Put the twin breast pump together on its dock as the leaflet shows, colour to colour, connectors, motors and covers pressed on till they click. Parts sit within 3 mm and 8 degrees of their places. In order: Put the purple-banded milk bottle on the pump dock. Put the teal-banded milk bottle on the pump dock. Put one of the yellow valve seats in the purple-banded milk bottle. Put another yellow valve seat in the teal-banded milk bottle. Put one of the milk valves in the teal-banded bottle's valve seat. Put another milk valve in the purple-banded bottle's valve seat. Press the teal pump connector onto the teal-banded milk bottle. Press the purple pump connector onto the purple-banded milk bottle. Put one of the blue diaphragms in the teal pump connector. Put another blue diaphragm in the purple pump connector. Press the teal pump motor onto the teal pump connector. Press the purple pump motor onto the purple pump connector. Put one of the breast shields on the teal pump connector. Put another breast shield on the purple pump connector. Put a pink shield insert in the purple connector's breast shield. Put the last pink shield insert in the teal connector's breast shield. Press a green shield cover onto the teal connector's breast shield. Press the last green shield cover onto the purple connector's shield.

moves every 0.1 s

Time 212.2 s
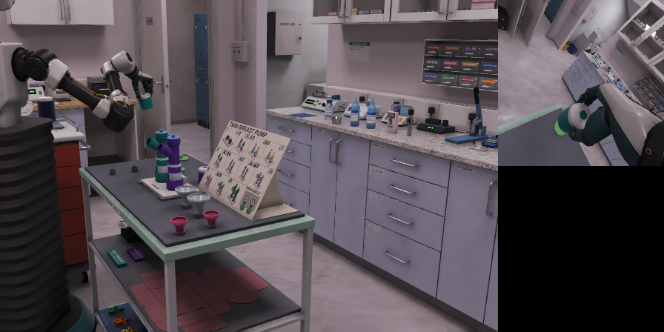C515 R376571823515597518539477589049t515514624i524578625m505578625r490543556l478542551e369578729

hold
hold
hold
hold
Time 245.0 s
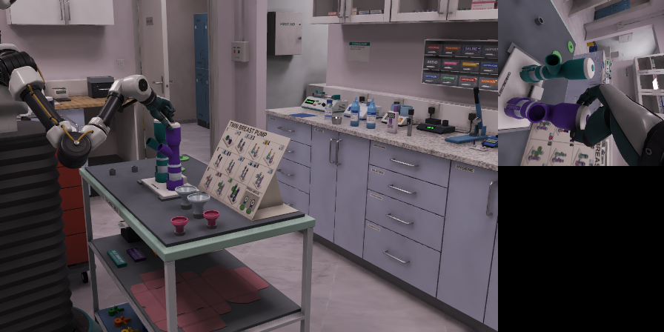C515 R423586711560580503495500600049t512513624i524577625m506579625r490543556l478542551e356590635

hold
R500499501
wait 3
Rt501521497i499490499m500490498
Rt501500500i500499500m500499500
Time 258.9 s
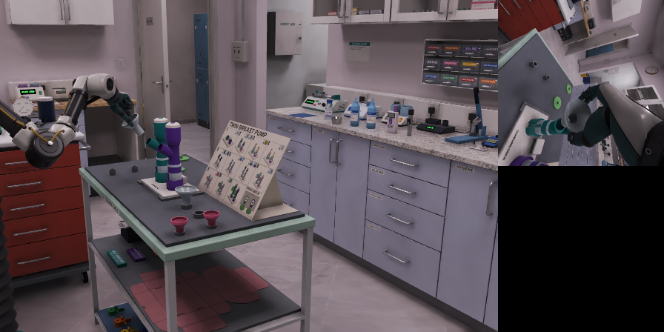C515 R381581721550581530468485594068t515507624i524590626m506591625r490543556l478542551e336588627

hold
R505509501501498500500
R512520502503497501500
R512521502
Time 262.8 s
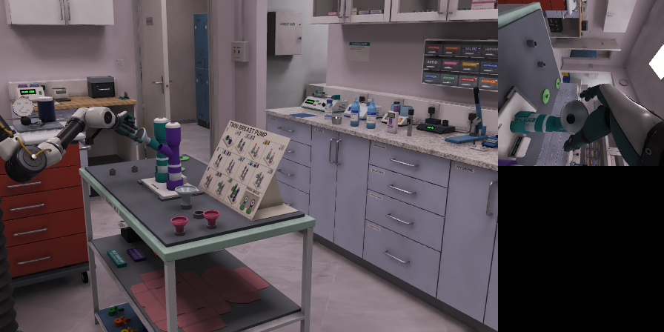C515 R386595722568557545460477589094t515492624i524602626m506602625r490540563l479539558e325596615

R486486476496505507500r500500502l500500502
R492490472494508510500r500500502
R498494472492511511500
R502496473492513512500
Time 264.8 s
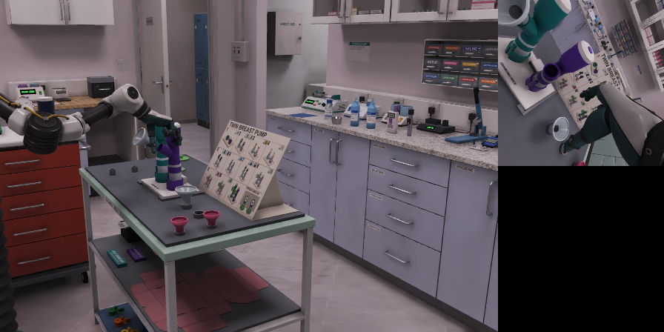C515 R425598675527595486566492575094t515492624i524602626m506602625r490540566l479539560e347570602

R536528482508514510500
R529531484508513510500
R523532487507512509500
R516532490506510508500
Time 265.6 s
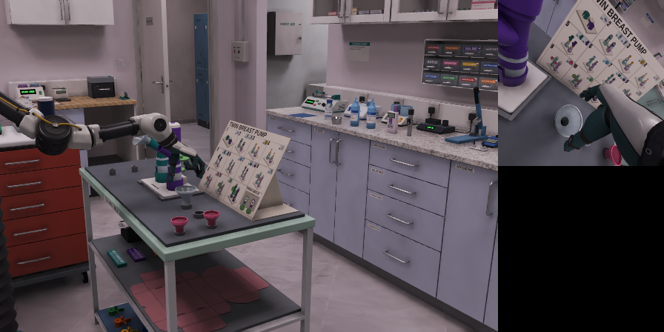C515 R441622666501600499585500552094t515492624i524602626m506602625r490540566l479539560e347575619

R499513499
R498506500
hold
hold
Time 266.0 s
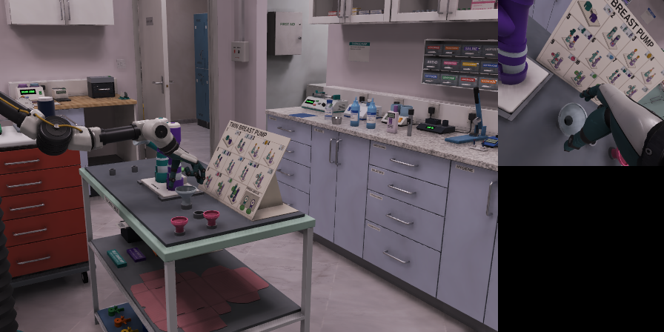C515 R441627666500600500586500551094t515492624i524602626m506602625r490540566l479539560e347575621

hold
hold
R499507499t500505500i500495500m500495500
R499514498
R498513499501500500500
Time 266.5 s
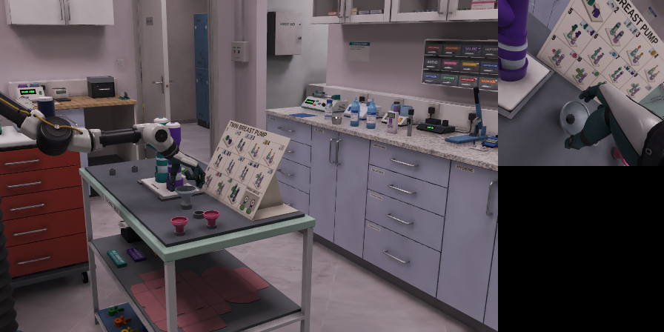C515 R441631666500600500586500551085t515497625i524597626m506598625r490540566l479539560e346576622

R499504500t500504500i500496500m500495500
R498500500t500505500i500496500m500495500
R498499500i500496500m500495500
Rt500504500i500496500m500495500
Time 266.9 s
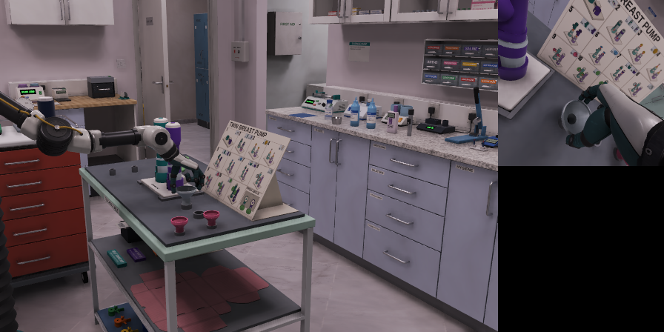C515 R441632666500600500586500551075t515502625i524592626m506592625r490540566l479539560e346576623

Rt500504500i500496500m500495500
Rt500504500i500496500m500495500
Rt500499500i500496500m501500500
Rt500504500i500499500m500498500
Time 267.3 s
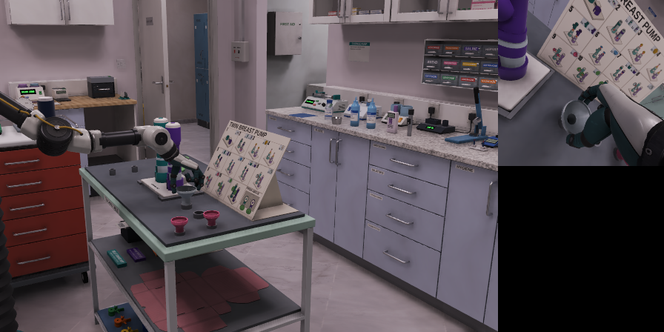C515 R441632666500600500586500551072t515502624i524589626m506590626r490540566l479539560e346576623

Rt500512500i500497500m500496499r500500498l500500498
R498497500t501519500i499494500m500492499r500500497l501500497
R498496500t501518500i499492500m500491499
Rt501519499i499490500m500489499r500500497l501501497
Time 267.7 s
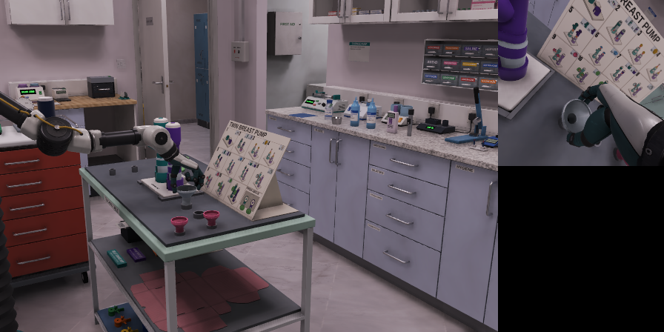C515 R441631666500600500586500551069t515505625i524589625m506589625r490540563l479539557e346576623

Rr500500497
Rl500500498
Rt500518499r500500497l500500498
R498496499
R498487500r500501497l500501498
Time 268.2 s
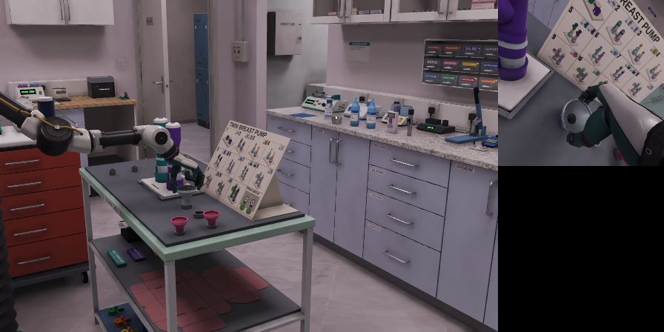C515 R441631666500600500586500551069t515505624i524589625m506589625r490540559l479540554e346576622

R497476500500501499500
R494466502499502497500l500501498
R489462505497502495500r499501498
R479459511497503492500
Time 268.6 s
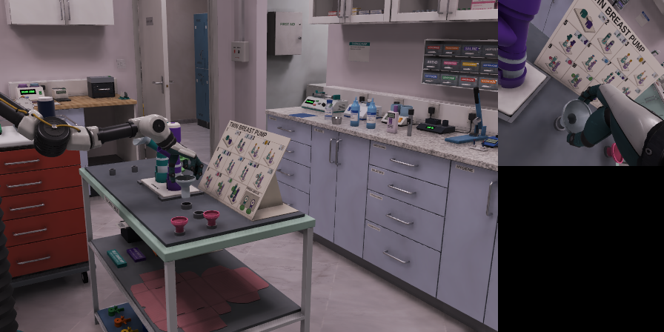C515 R440620667504600499587497549069t515505624i524589625m506589625r490541557l478541552e346575616

R470459516498504490500
R462463521501504489500
R458465524503504488500
R456469524506503489500
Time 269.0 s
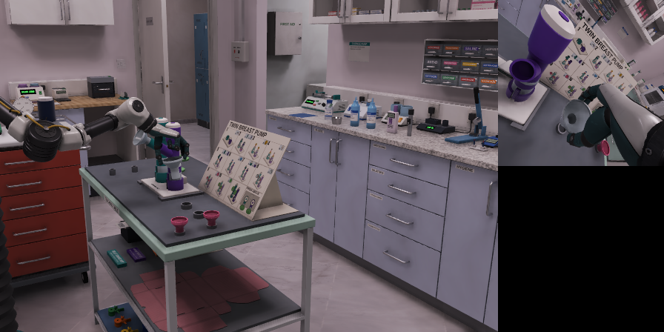C515 R427605675519598498588484544069t515505624i524589625m506589625r490542556l478541551e343577605

R455470525508502489500
R455470524511502489500
R456469523513503489500
R461470519514503490500
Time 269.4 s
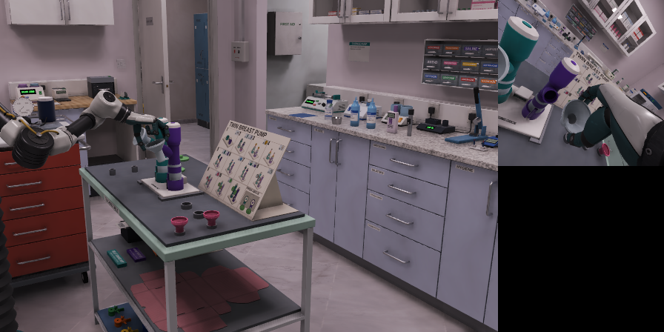C515 R410593685535593511585464537069t515505624i524589625m506589625r490542556l478541551e338581601

R467471516514503491500
R474475512513502493500
R478479509511502494500
R484483507509502495500
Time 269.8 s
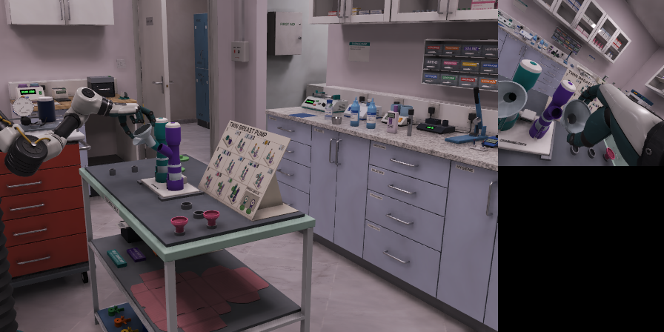C515 R399583690545585526582449526069t515505624i524589625m506589625r490542556l478541551e332587601

R489487507508502496500
R496493507506501497500
R500499507
R501501505501500499500
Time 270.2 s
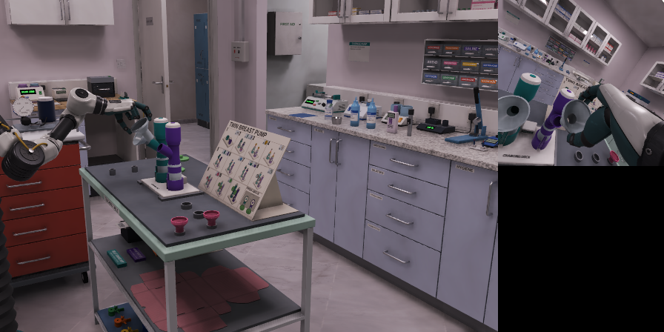C515 R397580693550581532580443520069t515505624i524589625m506589625r490542556l478541551e329591605

hold
hold
hold
R507511505
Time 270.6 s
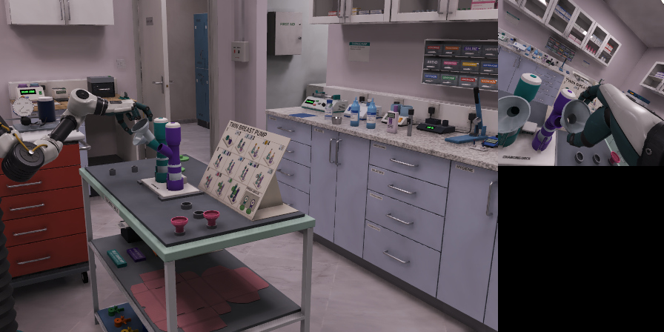C515 R397580693550580532579443520069t515505624i524589625m506589625r490542556l478541551e328592605

R513522509
R513522510
R508512507
R505506504
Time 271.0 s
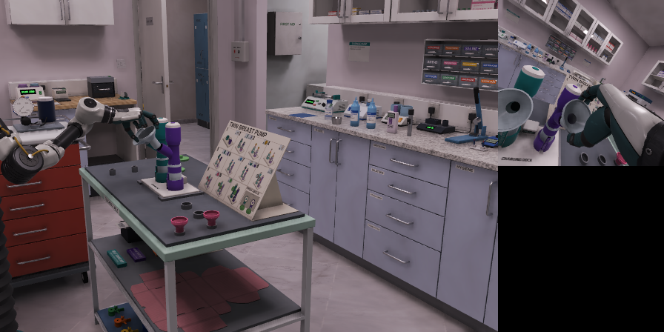C515 R402588696550581532580443520069t515505624i524589625m506589625r490542556l478541551e325595610

R503503503
R502500502
R501497502501500499500
R500497501501500498500
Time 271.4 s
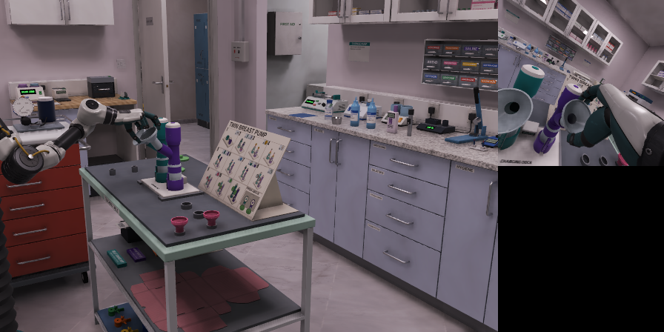C515 R404589697550580533579442520069t515505624i524589625m506589625r490542556l478541551e325596611

R499498500502500496500
R496502499505500493500
R494505497507500490500
R493508496508500488500
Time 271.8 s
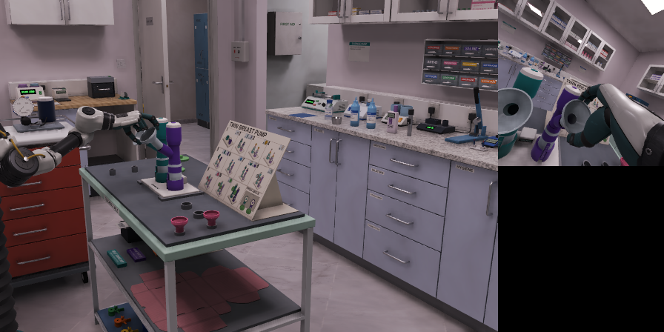C515 R403590696558572538573433515069t515504624i524589625m506588625r490542556l478541551e322597608

R493508497508500488500
R494509498508500488500
R495509498507500489500
R497507500504499492500
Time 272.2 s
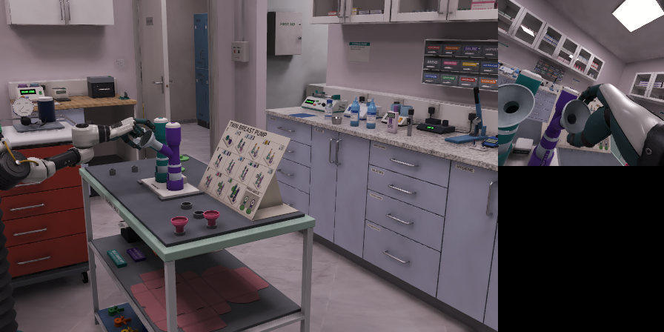C515 R401593695569558544561421508069t515504624i524589625m506588625r490542556l478541551e318598602

R500505502t502519499i498491500m501491499r500501499l500501499
R504504504
R506505505
R507505506
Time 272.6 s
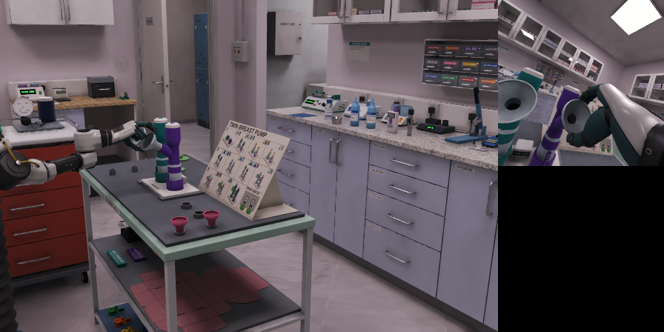C515 R403596697569556545560420508069t516505624i523589625m507589625r490543555l478542551e318598603

R507505506
hold
R501500502
hold
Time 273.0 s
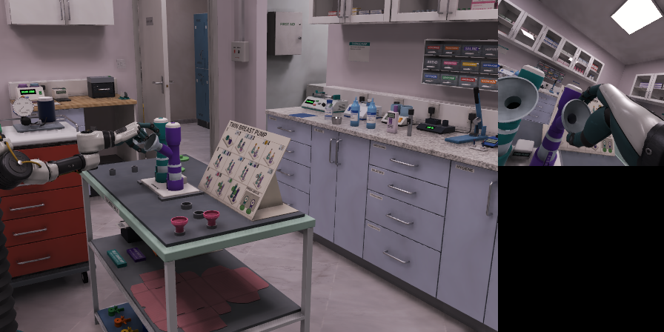C515 R405597698569556545560420508069t516505624i523589625m507589625r490543555l478542551e318599605

Rt500518499m500490499
hold
Rt500509500i500495500m500495500
R499499500t501500500i500500501m501500500
Rt500498500i500502500m500502500
R499498500t500496500i500504500m500504500
Rt499490500i500510500m500510500r500499502l500499501
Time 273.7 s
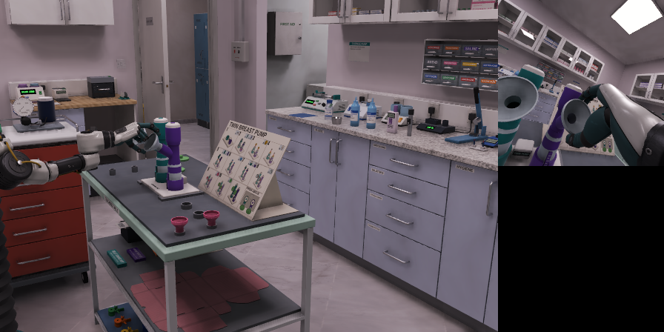C515 R405597698569556545560420508074t516502624i523592625m507591625r490543555l478542551e318599605

Rt499489500i500510500m500511500r500499503l501497503
R498498501t499493500i500506500m500507500r500498507l501498506
Rr500500505l501499504
Rt500501500r500499503l500500502
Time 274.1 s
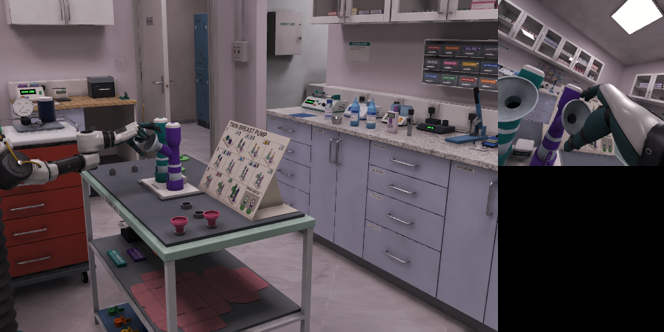C515 R405597698569556545560420508094t515492624i523601626m507601625r490541561l478540556e318599605

R498497499t500506500i500495500m500494500r500500505l500499504
R494494494500501501500t500505501i500496501m500499500r500499504
R492491486500502502500t500507501m500496500r500500502l501500502
R499495476499504505500t500503500i500497500m500495500r500500501l501500501
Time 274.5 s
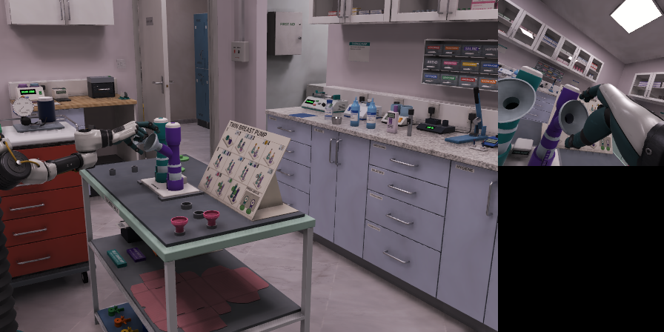C515 R403596695569557544561421507085t515498625i523598626m507598625r490540565l478539559e318598602

R510503468498506508500i500492499m500495500
R519511462497508511500m500495500
R523515459496510513500t500502499i500499499m500496500
R524516458495511514500t500503500i501500500
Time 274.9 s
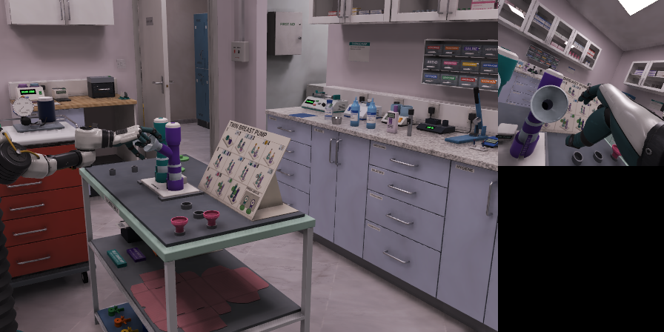C515 R409600680564568535572431503075t515500625i523590625m507592625r490540566l479539559e325588590

R523515459494512514500t500504500
R523515459493512514500t500505500i500496500m500497499
R523514460492512514500t500499500i500501500m500499500
R524514460491513513500t500506500i499497500m500497500r500500499l500500499
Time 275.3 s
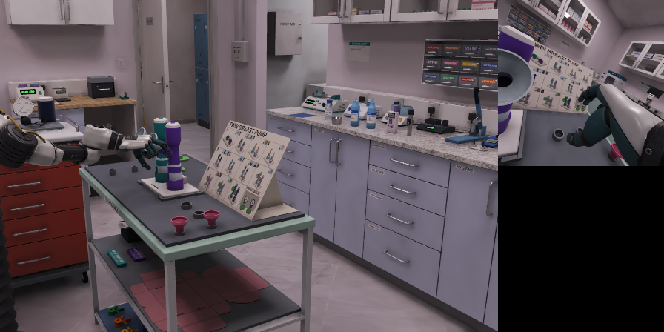C515 R419607662553582519584446496069t515505625i524589626m507589625r490540566l479539560e335573583

R524513460491513512500t500499500i500501500m500501501r500500501l500501500
R525513458492514512500m500501500r500500501l500500501
R526512457493514512500m500502500r500500501l500500501
R526512456494514513500
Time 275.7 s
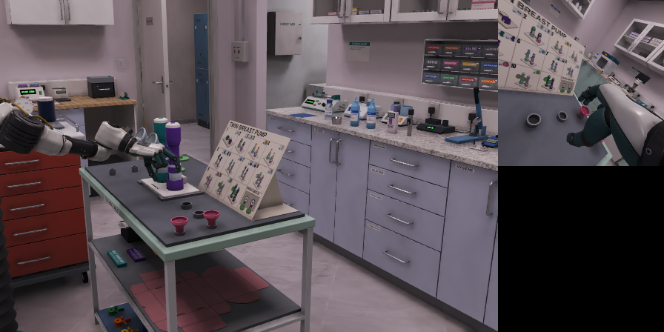C515 R429614645540592501591461484070t515504625i524589626m507589625r490540567l479539560e341564583

R526511454495514513500
R524512454498513513500
R522513454500513513500
R519513456502512512500
